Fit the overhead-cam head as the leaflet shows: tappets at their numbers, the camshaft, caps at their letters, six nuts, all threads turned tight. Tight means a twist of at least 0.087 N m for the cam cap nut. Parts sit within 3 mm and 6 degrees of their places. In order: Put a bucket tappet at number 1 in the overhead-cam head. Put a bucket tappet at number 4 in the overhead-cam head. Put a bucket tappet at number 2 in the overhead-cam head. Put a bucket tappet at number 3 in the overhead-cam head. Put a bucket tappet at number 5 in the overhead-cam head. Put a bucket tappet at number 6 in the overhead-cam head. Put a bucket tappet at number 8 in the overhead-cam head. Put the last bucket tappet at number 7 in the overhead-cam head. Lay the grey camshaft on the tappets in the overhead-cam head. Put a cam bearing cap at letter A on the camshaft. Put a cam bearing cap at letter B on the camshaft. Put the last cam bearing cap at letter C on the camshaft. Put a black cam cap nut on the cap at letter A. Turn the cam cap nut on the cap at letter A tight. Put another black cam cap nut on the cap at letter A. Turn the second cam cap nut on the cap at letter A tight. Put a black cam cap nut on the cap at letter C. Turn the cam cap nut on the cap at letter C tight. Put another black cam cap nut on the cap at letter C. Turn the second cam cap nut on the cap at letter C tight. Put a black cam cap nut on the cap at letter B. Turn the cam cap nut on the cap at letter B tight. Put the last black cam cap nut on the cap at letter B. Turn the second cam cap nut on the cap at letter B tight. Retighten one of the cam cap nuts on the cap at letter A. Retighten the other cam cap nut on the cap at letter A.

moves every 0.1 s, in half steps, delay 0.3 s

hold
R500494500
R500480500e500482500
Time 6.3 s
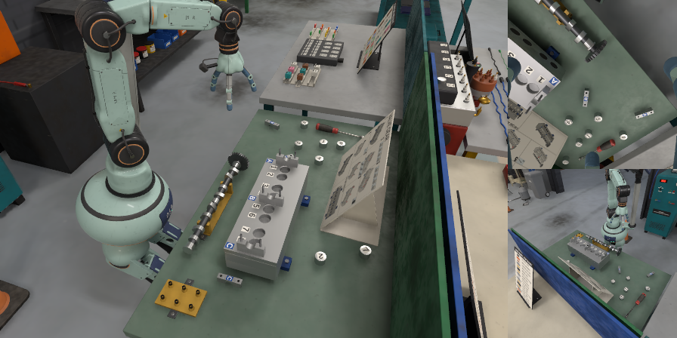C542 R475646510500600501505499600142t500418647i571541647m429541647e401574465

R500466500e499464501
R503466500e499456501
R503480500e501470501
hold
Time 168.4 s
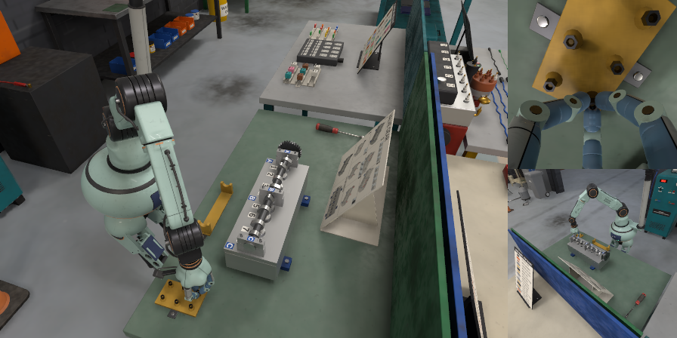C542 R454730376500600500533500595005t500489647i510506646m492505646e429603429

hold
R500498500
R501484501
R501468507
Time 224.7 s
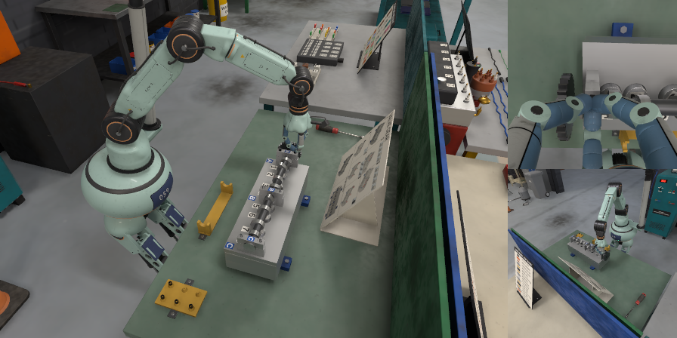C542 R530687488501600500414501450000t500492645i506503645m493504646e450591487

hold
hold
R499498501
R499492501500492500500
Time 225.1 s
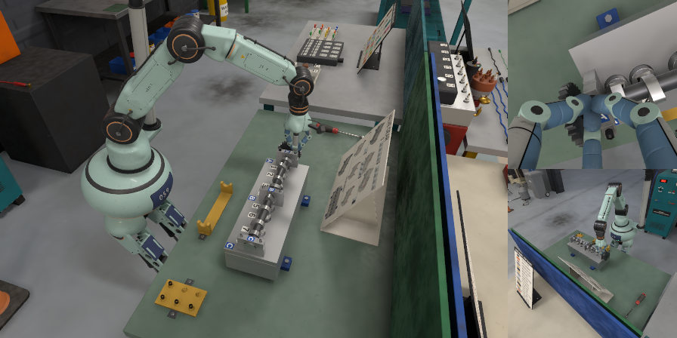C542 R530687488501600500405501468000t500492645i505504645m493504646e449591487

R500492500500452500500
R500494500500408500500
R500498500501388501500t500498501i501502501m500501501
R500500500500384500500
R500502500500384500500i501502501m501500501
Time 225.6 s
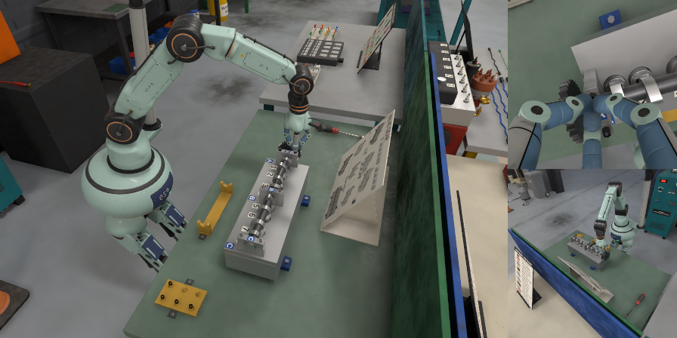C542 R530686488501600500416501446000t500492645i506505646m493504646e449591487

R500500500499384501500t500500501i500501501m502499500
R500500500499384501500t500501500i499500500
R500500500500382500500t500498500i501500500m501500499
R500500500500382500500t500509495i488492491m514492491
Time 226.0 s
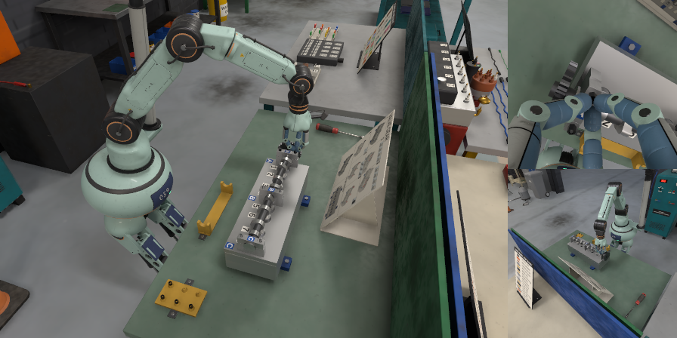C542 R530686488501600500487500401003t500490646i507507647m492505647e449591487

R500500500500384500500t500519488i476486480m525486479
R500500500501384501500t500525482i469483470m531482469
R500500500500384503500t500518488i476487480m525486478
R501500499499384501500t500511493i484492488m518491486
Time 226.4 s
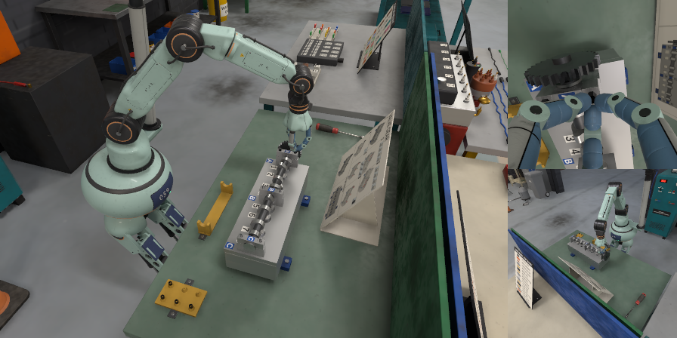C542 R530686488501600500560499420000t500491645i507506646m494504646e449591487

R500500500500382500500t500504497i492496494m510496493
R500500500500384500500t500497500i501500500m502500499
R500500500500382500500t500497500i501501500m501500499
R500500500500384500500i501500500
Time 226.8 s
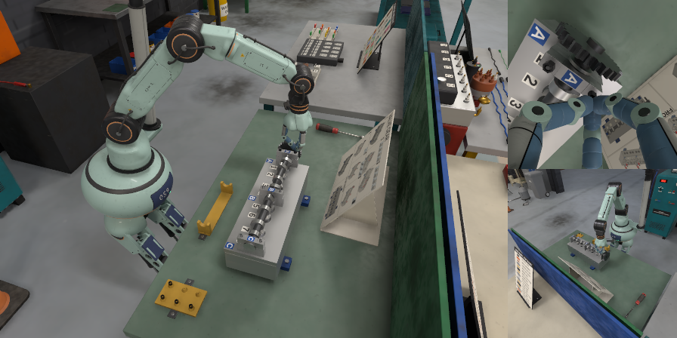C542 R530686488501600500600499505000t500494644i505504644m495503645e449591487

R500500500500384500500
R500500500499386501500t500509495i487493491m513493491
R500500500499382501500t500519488i476487480m524487479
R500500500500382500500t500523484i472485473m529484472
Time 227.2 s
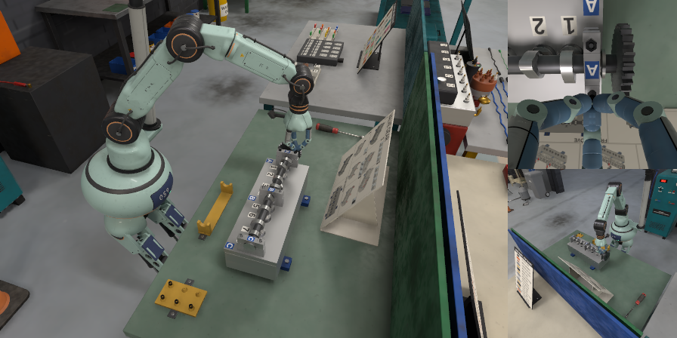C542 R530686488501600501560499580002t500490644i508505645m494503645e449591487

R500500500500382500500t500516490i479489483m523488481
R500500500500382500500t500509494i487493490m515492488
R500502500500382500500t500502498i495497496m508496495
R500502500500386500500t500496502i503501502m499500501
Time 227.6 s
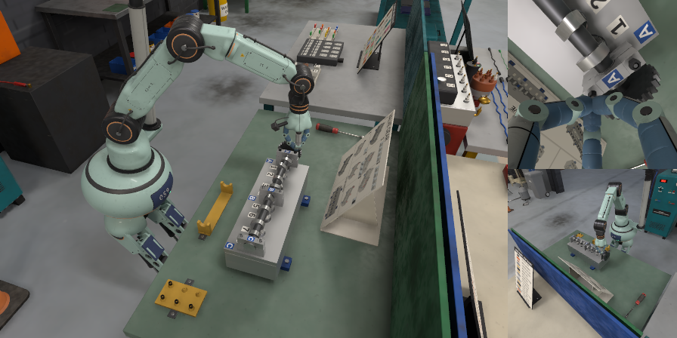C542 R530686488501600500489500599000t500494642i505503642m495502644e449591487

R500502500500394500500t500496502i503502502m498501501
R500508500500430500500
R500514500500482500500t500503498i496498497m505497496
R500512500500546500500t500515492i482490487m519489486
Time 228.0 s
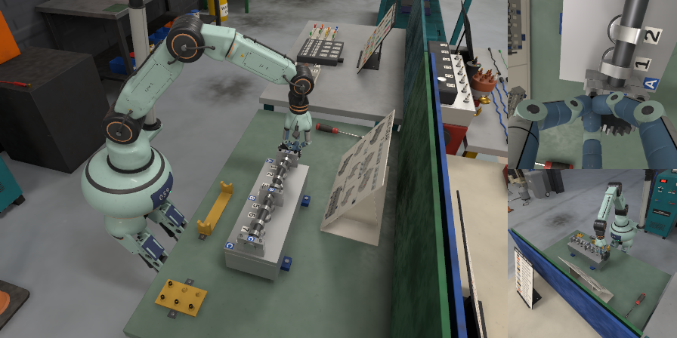C542 R530686488501600501412500547001t500490644i508504644m494503645e449591487

R500504500499594499500t500518490i478487484m523487483
R501502499499614499500t500513493i481490487m520489486
R501504499500618500500i481490487m520488485
R501504499500618500500t500516490i476487482m525485480
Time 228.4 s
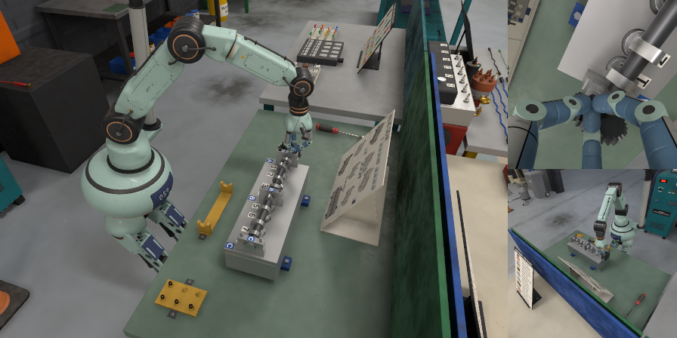C542 R529688488501600501413500550000t500493642i508503643m494503644e449591487

R501504499500620500500t500517490i475486481m526484479
R501504499500618500500t500518489i474486480m527484478
R502504496500618500500t500519488i473485478m528484476
R500504497500620500500t500520487i472485477m529483474
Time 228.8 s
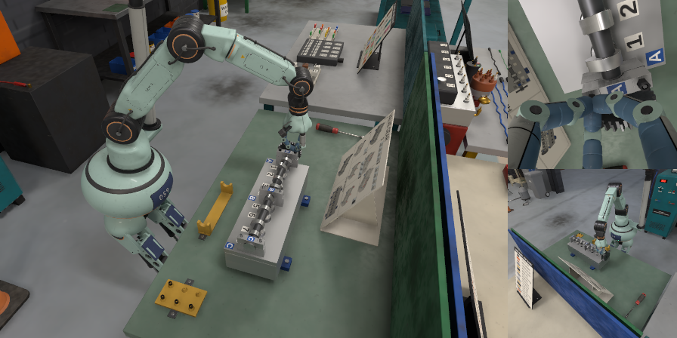C542 R530688488501600500482500598000t500494643i507503643m495503644e449591487

R500506497500620500500i471484475m530482473
R500506497500618500500t500521486i470483474m531482472
R499506499500620500500m531482471
R499506499500620500500t500522485i469483473m532481471
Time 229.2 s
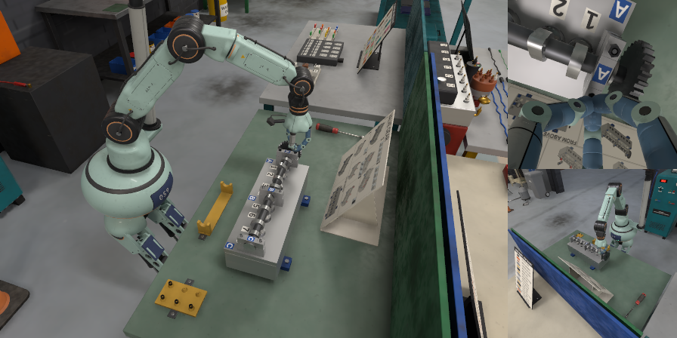C542 R530687488501600500563500577000t500495643i506503644m495503645e450591487

R499506499500620500500
R499506499501618499500
R497506500501618499500
R499506501500618500500
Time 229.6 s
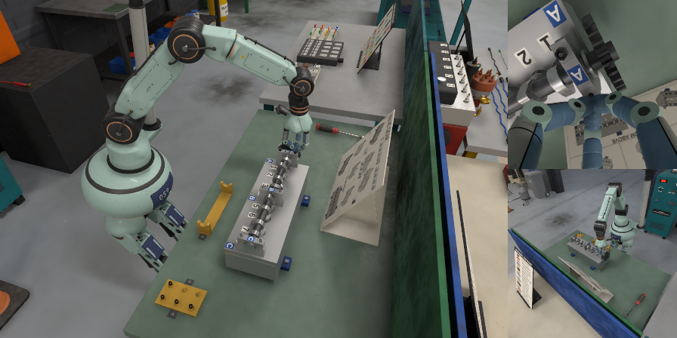C542 R530687488501600500600499500000t500495644i506503644m495503645e450592487

R499506501501618501500
R500506503501618501500
R500506503500618500500
R500506503500620500500
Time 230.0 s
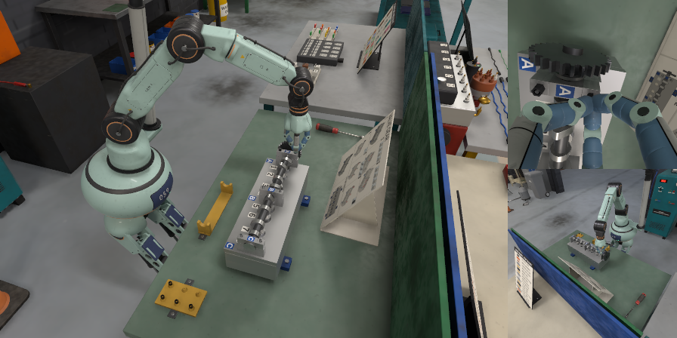C542 R530687488501600500573499431000t500494644i506503644m495503646e449591487

R501506504501620499500
R501506504501620499500
R503506503500618500500
R503506503500618500500
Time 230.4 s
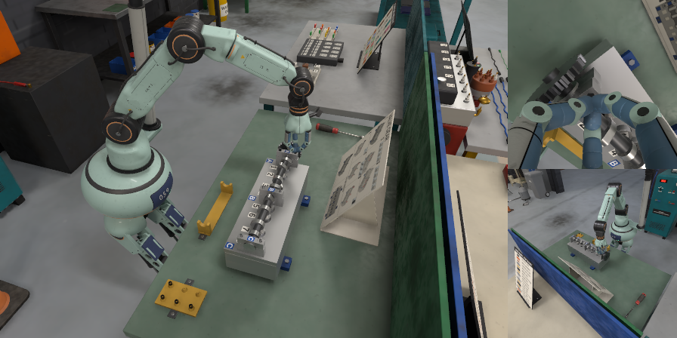C542 R529687488500600500483500401000t500495644i506503645m495503646e450591487

R504506502500612500500
R504506502500570500500m532481470
R504506502499526499500
Rt500517489i474485479m527484477
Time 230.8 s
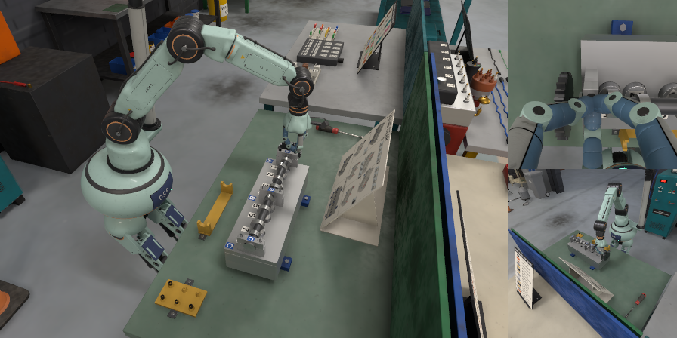C542 R529687488500600500419500441000t500495644i506503645m495503646e450591487

Rt500510493i481490487m520489485
Rt500504497i489495493m512493492
R503498500t500498500i497500499m503498498
R503490500501492499500t500498501i498500500m502499499
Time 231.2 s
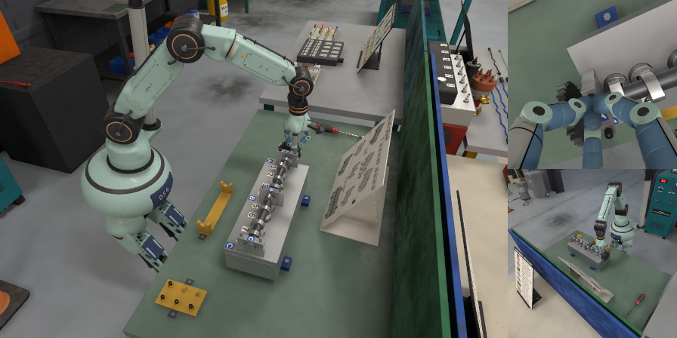C542 R529687488501600500405500469000t500495644i506503645m495503646e449591487

R503490500500450500500
R500496500500408500500
R500500500500386500500
R500500500500384500500
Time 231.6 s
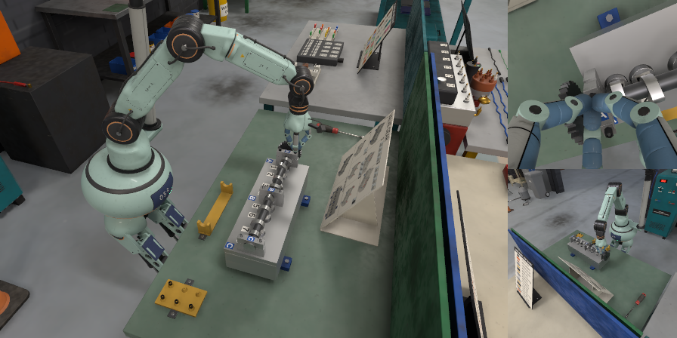C542 R530686488501600500411501455000t500491645i507504646m494504646e449591487

R500500500499384501500m504499498
R500500500499382501500
R500500500501384501500
R500500500501384501500
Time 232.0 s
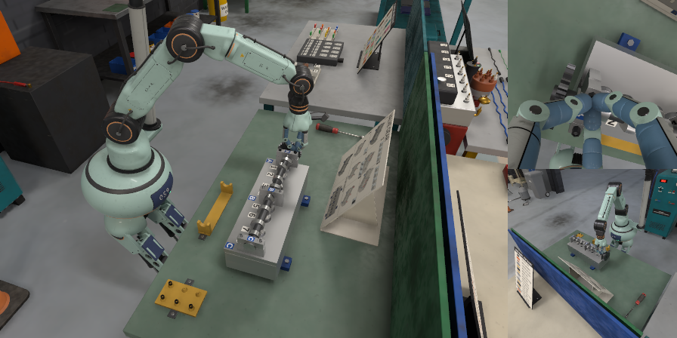C542 R530686488501600500476500403000t500491645i507504646m494504646e449591487

R500500500500384500500t500502499
R500500500500384500500
R500500500500384500500t500502500i496500498
R500500500500382500500
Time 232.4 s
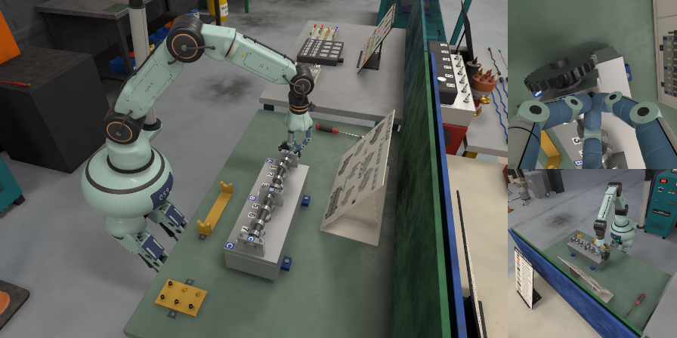C542 R530686488501600500560500420000t500491645i507504646m494504646e449591487

R500500500499384501500
R500500500499384501500t500502501i498500501m502500501
R500500500500384500500t500503501
R500500500500384500500t500504501i497499501m503499500
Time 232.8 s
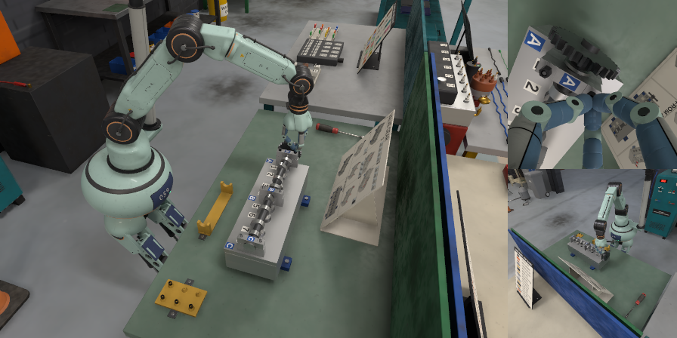C542 R530686488501600500600499494000t500492645i507504646m494504647e449591487

R500500500499384501500t500502499i496499498m505497497
R500500500499384501500t500504498i493497497m508496496
R500500500500382500500t500505497i493496496
R500500500500384500500
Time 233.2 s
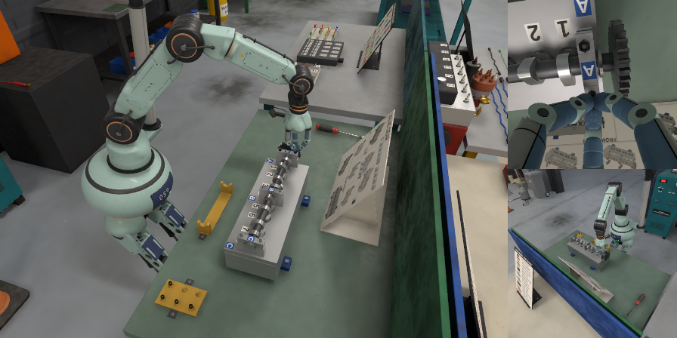C542 R530686488501600500569499572000t500493647i507505648m493505648e449591487

R500500500499382501500m507496496
R500500500499382501500t500504498
R500500500500384500500
R500500500500382500500
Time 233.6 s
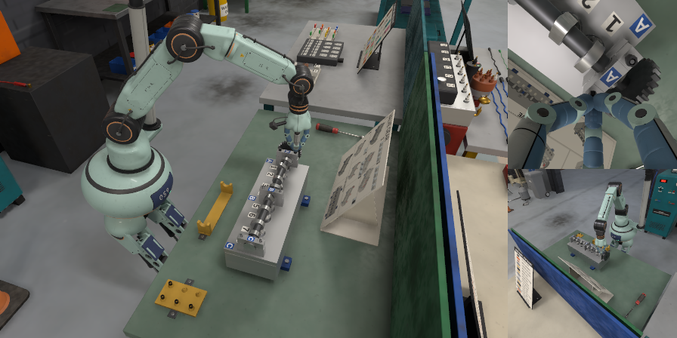C542 R530686488501600500488500599000t500494647i507505648m494505648e449591487

R500500500500382500500
R500502500500392500500
R500510500500432500500
R500516500500484500500
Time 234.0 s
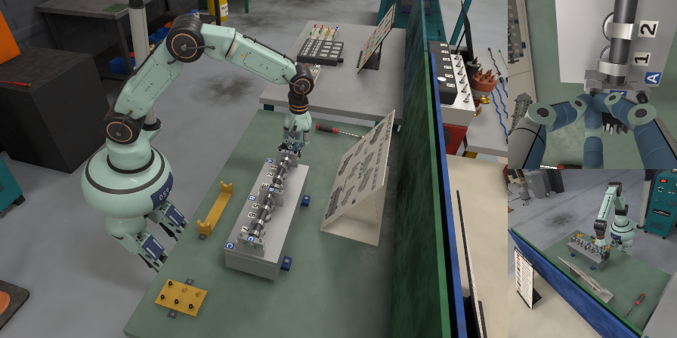C542 R530686488501600500416501555000t500494647i507505648m494505648e449591487

R500512500500546500500
R500510500500594500500i494497497m506496497
R501510499500614500500
R501510499500618500500t500513492i482490488m518489488
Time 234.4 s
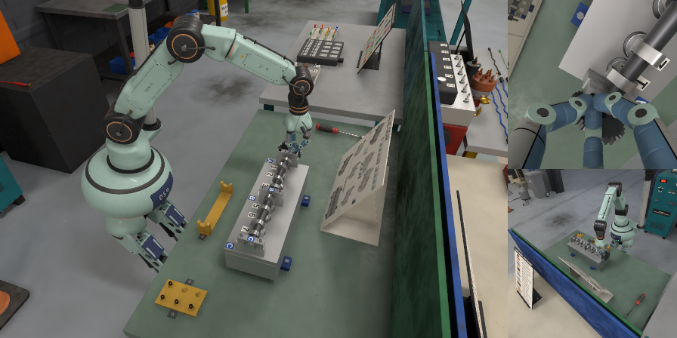C542 R530687488501600500409501541000t500494647i507504647m494505648e449591487

R501508499500620500500t500523485i470483475m529482475
R501508499500620500500t500527480i465480467m534479466
R501508499500618500500m534479467
R501508499500620500500
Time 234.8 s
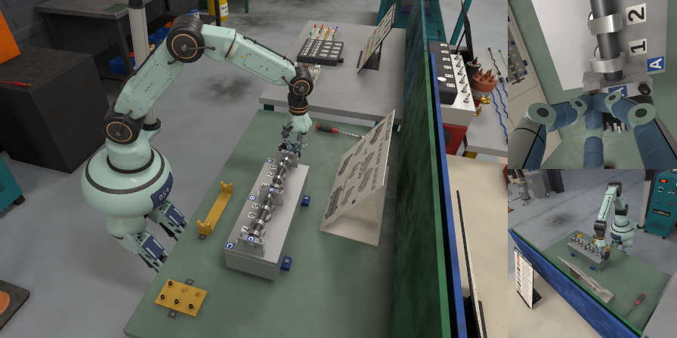C542 R530687488501600500461500592000t500495646i506504647m495505647e449591487

R501508499500620500500i466480468m534478467
R501508499500620500500
R501508499500620500500
R500508500501620499500
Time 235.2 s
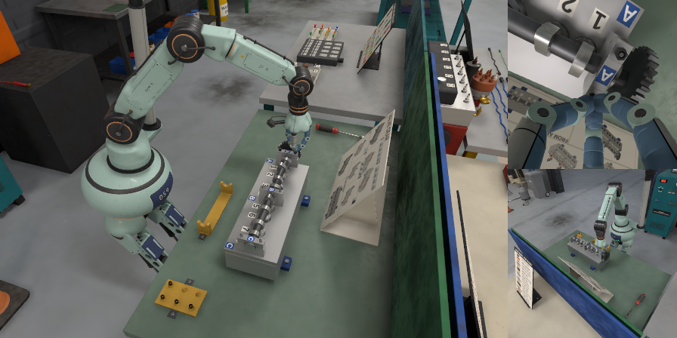C542 R530687488501600500554500584000t500495646i506504647m495504647e449591487

R500508500501620499500
R500508500501620501500
R500508500501620501500
R500508500500620500500
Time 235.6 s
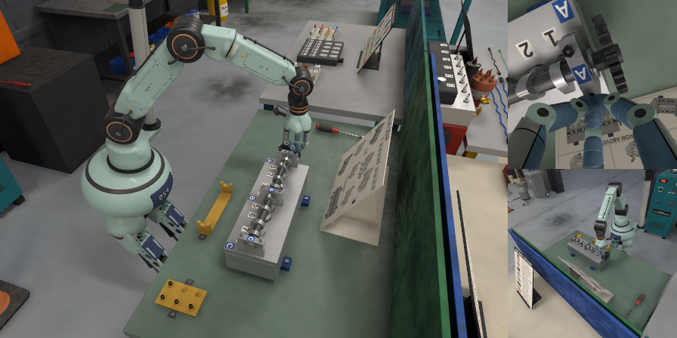C542 R530687488501600500599499512000t500495646i506503647m495504647e449591487

R500508500500620500500
R500508500500620500500
R501508501500620500500
R501508501500620500500
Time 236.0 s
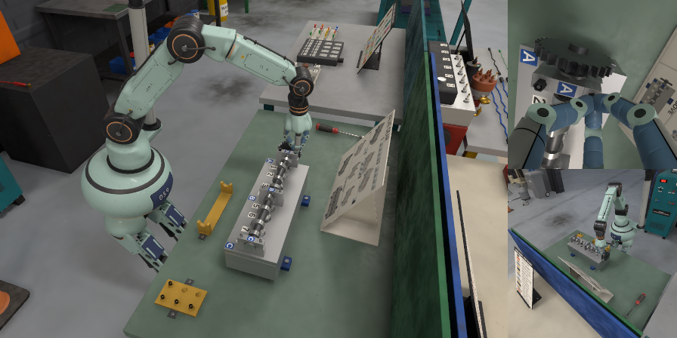C542 R530687488501600500573499432000t500495646i506503647m495504647e450591487

R501508501501620499500
R501508501501620499500
R501508501500618500500
R503508500500618500500
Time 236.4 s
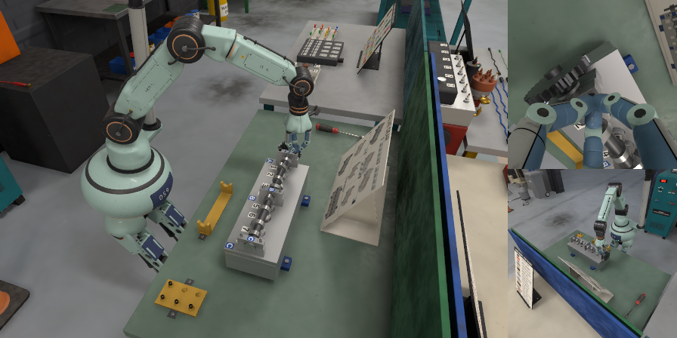C542 R529687488501600500493500400000t500495646i506504647m495504647e449591487

R503508500500620500500
R503508500501610499500
R503508500500572500500
hold
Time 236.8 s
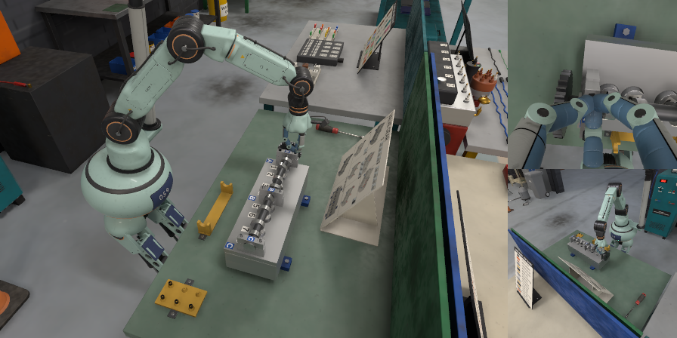C542 R529687488501600500427500432000t500495646i506504647m495504647e450591487

R503508500500506500500
hold
hold
R503500500
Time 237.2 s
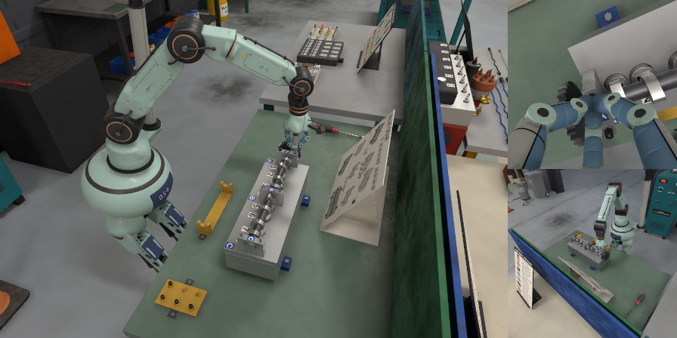C542 R529687488500600500405500468000t500495646i506504647m495504647e450591487

R503492500500492500500
R503492500499452499500
R501494499499408499500t500526482
R500498500500388500500t500526481m533479467
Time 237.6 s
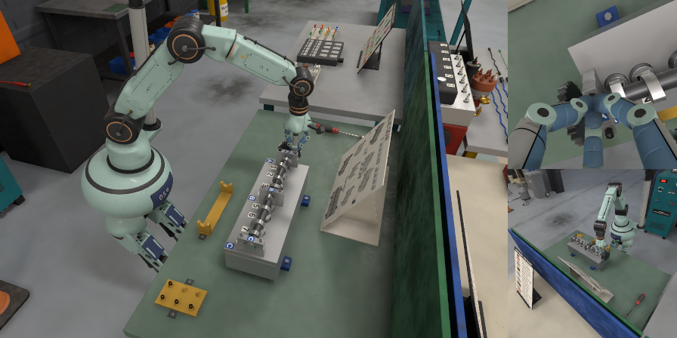C542 R529687488500600500406500466000t500495645i506504647m495504647e449591487

R500500500500382500500
R500500500500384500500
R500500500500384500500
R500500500500384500500
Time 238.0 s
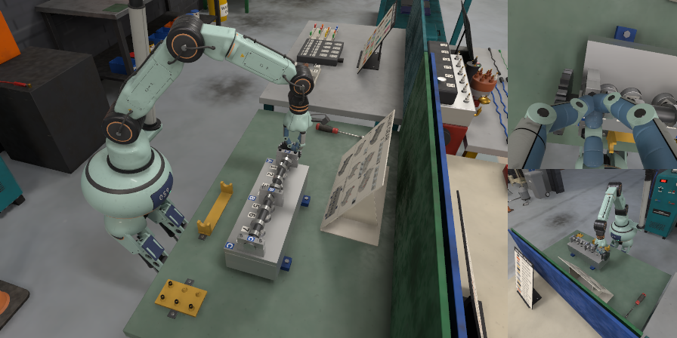C542 R530686488501600500446501416000t500495646i506503647m496504647e449591487

R500500500499382501500t500521486i471484476m528482475
R500500500499384501500t500515491i478488484m521487483
R500502500501384501500t500508495i486493491m514492491
R500500500501382501500t500501499i494498497m505497497
